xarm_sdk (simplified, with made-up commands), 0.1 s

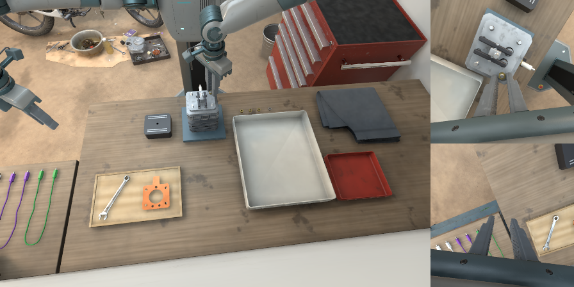R 559 -511 227, 0 0 -100, 52 85 0, 33. L 449 23 184, 0 0 -100, -83 -56 0, 18. Base. Camera 973 -44 813, -43 7 -90, 12 99 2
right.set_servo_cartesian([558.7, -510.8, 226.9, -179.9, -0.1, 148.6])
right.set_gripper_position(220)
left.set_servo_cartesian([448.8, 22.9, 184.0, -180.0, 0.1, -56.1])
left.set_gripper_position(119)
base.move(0.0, 0.0, 0.0)

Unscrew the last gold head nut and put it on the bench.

right.set_servo_cartesian([558.4, -511.1, 226.8, -179.9, 0.0, 148.6])
left.set_servo_cartesian([453.4, 24.2, 184.3, -180.0, 0.1, -93.6])
base.move(-0.1, -0.1, 0.0)
